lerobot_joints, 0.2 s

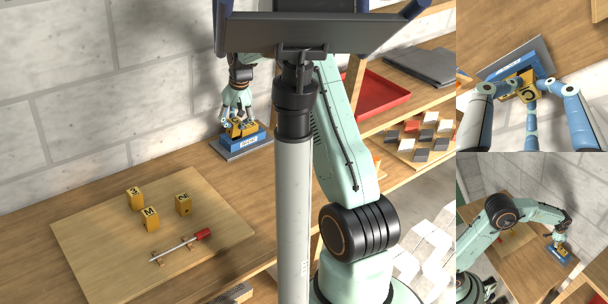R joints 12 30 84 5 48 -47, 564 -118 102, 14 -1 -99, 83 54 11, 28, tips 0 -26 146, 13 8 144, -22 12 146. Torso joints 209. Base. Camera -377 557 904, 64 -45 -62, -56 -83 3
{"j1.pos": 12.2, "j2.pos": 30.2, "j3.pos": 84.0, "j4.pos": 4.5, "j5.pos": 48.1, "j6.pos": -47.5, "grip.pos": 20, "thumb_x.pos": 0.0, "thumb_y.pos": -25.6, "thumb_z.pos": 146.3, "index_x.pos": 13.4, "index_y.pos": 8.0, "index_z.pos": 143.9, "middle_x.pos": -22.2, "middle_y.pos": 12.0, "middle_z.pos": 145.9, "t1.pos": 208.9, "forward.pos": 0.0, "left.pos": 0.0, "turn_left.pos": 0.0}

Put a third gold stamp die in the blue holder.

{"j1.pos": 12.0, "j2.pos": 29.9, "j3.pos": 85.2, "j4.pos": 3.4, "j5.pos": 46.7, "j6.pos": -47.8, "grip.pos": 9, "thumb_x.pos": -1.0, "thumb_y.pos": -5.6, "thumb_z.pos": 137.3, "index_x.pos": 4.2, "index_y.pos": 2.1, "index_z.pos": 138.8, "middle_x.pos": -2.3, "middle_y.pos": -8.0, "middle_z.pos": 131.9, "t1.pos": 209.0, "forward.pos": -0.1, "left.pos": 0.2, "turn_left.pos": 0.0}
